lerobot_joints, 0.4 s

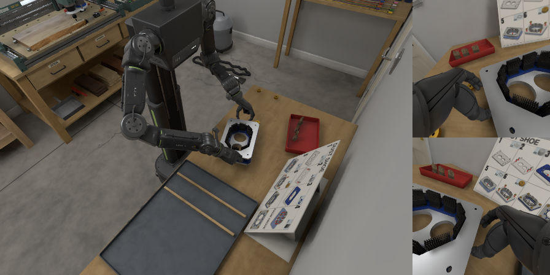R joints 40 52 -73 93 56 -27 41, 498 -171 907, -12 40 -91, 98 21 -4, 49, tips 8 9 104, 16 72 105, 5 70 105, -8 34 54, -18 33 49. L joints -7 13 -32 114 -15 -65 72, 418 63 907, 15 -38 -91, -90 -44 4, 49, tips 7 -10 104, 17 -73 105, 5 -70 105, -8 -34 54, -18 -33 49. Torso joints 883. Base. Camera 831 -752 1873, -40 48 -78, 80 59 -5
{"right_j1.pos": 40.3, "right_j2.pos": 51.9, "right_j3.pos": -73.5, "right_j4.pos": 93.2, "right_j5.pos": 56.4, "right_j6.pos": -27.0, "right_j7.pos": 40.8, "right_grip.pos": 61, "right_thumb_x.pos": 7.7, "right_thumb_y.pos": 9.5, "right_thumb_z.pos": 104.0, "right_index_x.pos": 16.4, "right_index_y.pos": 71.8, "right_index_z.pos": 105.3, "right_middle_x.pos": 5.2, "right_middle_y.pos": 70.0, "right_middle_z.pos": 105.2, "right_ring_x.pos": -8.3, "right_ring_y.pos": 34.3, "right_ring_z.pos": 54.1, "right_little_x.pos": -18.1, "right_little_y.pos": 32.6, "right_little_z.pos": 48.9, "left_j1.pos": -7.4, "left_j2.pos": 12.5, "left_j3.pos": -31.8, "left_j4.pos": 114.0, "left_j5.pos": -15.2, "left_j6.pos": -65.5, "left_j7.pos": 71.9, "left_grip.pos": 60, "left_thumb_x.pos": 7.4, "left_thumb_y.pos": -10.0, "left_thumb_z.pos": 103.7, "left_index_x.pos": 16.8, "left_index_y.pos": -72.6, "left_index_z.pos": 105.2, "left_middle_x.pos": 5.2, "left_middle_y.pos": -69.8, "left_middle_z.pos": 105.4, "left_ring_x.pos": -8.3, "left_ring_y.pos": -34.2, "left_ring_z.pos": 54.2, "left_little_x.pos": -18.2, "left_little_y.pos": -32.9, "left_little_z.pos": 48.9, "t1.pos": 883.4, "forward.pos": 0.0, "left.pos": 0.0, "turn_left.pos": 0.0}

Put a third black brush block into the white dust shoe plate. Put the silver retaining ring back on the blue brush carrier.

{"right_j1.pos": 39.8, "right_j2.pos": 51.1, "right_j3.pos": -73.6, "right_j4.pos": 92.4, "right_j5.pos": 56.3, "right_j6.pos": -26.5, "right_j7.pos": 40.8, "right_grip.pos": 61, "right_thumb_x.pos": 13.5, "right_thumb_y.pos": 8.2, "right_thumb_z.pos": 104.6, "right_index_x.pos": 20.0, "right_index_y.pos": 70.8, "right_index_z.pos": 105.6, "right_middle_x.pos": 5.3, "right_middle_y.pos": 69.7, "right_middle_z.pos": 105.2, "right_ring_x.pos": -8.3, "right_ring_y.pos": 34.4, "right_ring_z.pos": 54.0, "right_little_x.pos": -17.6, "right_little_y.pos": 32.6, "right_little_z.pos": 49.3, "left_j1.pos": -7.3, "left_j2.pos": 12.4, "left_j3.pos": -32.1, "left_j4.pos": 112.6, "left_j5.pos": -15.2, "left_j6.pos": -63.8, "left_j7.pos": 72.1, "left_grip.pos": 60, "left_thumb_x.pos": 13.6, "left_thumb_y.pos": -9.1, "left_thumb_z.pos": 104.5, "left_index_x.pos": 19.9, "left_index_y.pos": -71.0, "left_index_z.pos": 105.5, "left_middle_x.pos": 5.3, "left_middle_y.pos": -70.1, "left_middle_z.pos": 105.4, "left_ring_x.pos": -8.3, "left_ring_y.pos": -34.2, "left_ring_z.pos": 54.2, "left_little_x.pos": -18.1, "left_little_y.pos": -32.9, "left_little_z.pos": 48.8, "t1.pos": 883.5, "forward.pos": -0.1, "left.pos": 0.0, "turn_left.pos": 0.0}
